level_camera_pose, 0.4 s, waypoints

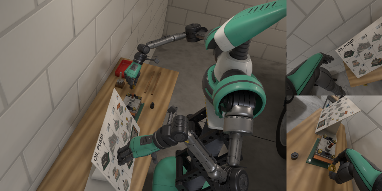R 50 1033 1223, 0 100 -1, -51 -1 -86, 11, tips 15 28 124, 16 64 125, 7 45 63, -10 42 56, -22 42 51. L 68 790 554, 0 100 0, 100 0 -9, 96, tips 15 12 123, 21 -106 124, 4 -106 125, -13 -107 122, -28 -104 102. Base. Camera 1132, 7 67 74, 99 -11 0
R513758556500600499449499414011t500500500i500500500m500500500r500500500l500500500 L517697389500600500600500491096t500500500i500500500m500500500r500500500l500500500 B500500500

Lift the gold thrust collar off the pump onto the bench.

R513773574500600499449499414000t501512497i502488496l501499501 L517697388
